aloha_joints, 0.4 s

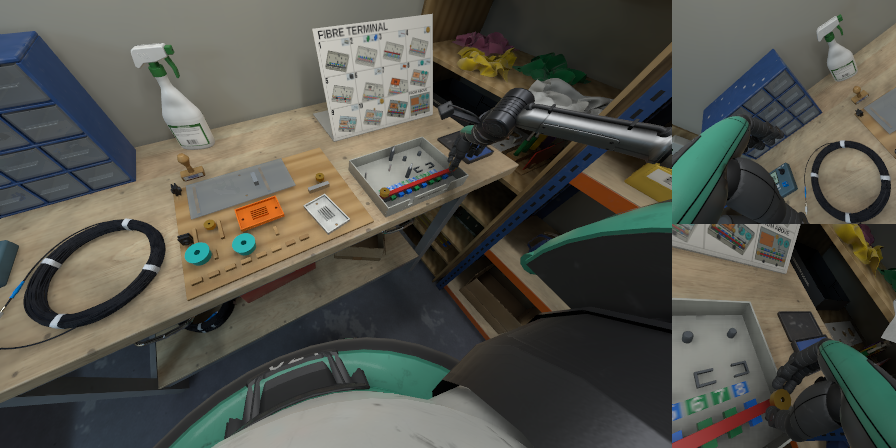R joints 51 87 -61 105 50 -60 70, 470 -494 956, 0 2 -100, 78 -63 -1, 20, tips 17 29 125, 24 63 125, 6 65 126, -10 40 66, -21 39 60. L joints 94 86 -41 117 89 -105 37, 361 378 1301, 0 -1 -100, -99 -16 0, 96, tips 15 12 123, 21 -106 124, 4 -106 125, -13 -107 122, -28 -104 102. Torso joints 318. Base. Head -18 52. Camera 95 -23 1364, 54 -19 -82, -30 -95 2
[1.638, 1.502, -0.718, 2.036, 1.552, -1.837, 0.639, 1.00, 0.015, 0.012, 0.123, 0.021, -0.106, 0.124, 0.004, -0.106, 0.125, -0.013, -0.107, 0.122, -0.028, -0.104, 0.102, 0.894, 1.522, -1.071, 1.824, 0.881, -1.046, 1.214, 0.21, 0.017, 0.029, 0.125, 0.024, 0.063, 0.125, 0.006, 0.065, 0.126, -0.010, 0.040, 0.066, -0.021, 0.039, 0.060, 0.318, 0.000, 0.000, 0.000, -0.307, 0.906]

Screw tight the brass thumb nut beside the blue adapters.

[1.637, 1.501, -0.717, 2.036, 1.552, -1.837, 0.640, 1.00, 0.015, 0.012, 0.123, 0.021, -0.106, 0.124, 0.004, -0.106, 0.125, -0.013, -0.107, 0.122, -0.028, -0.104, 0.102, 1.067, 1.238, -1.140, 1.641, 0.784, -1.675, 1.873, 0.19, 0.014, 0.029, 0.124, 0.024, 0.065, 0.125, 0.006, 0.063, 0.125, -0.010, 0.040, 0.066, -0.021, 0.039, 0.060, 0.319, 0.000, 0.000, 0.000, -0.307, 0.906]
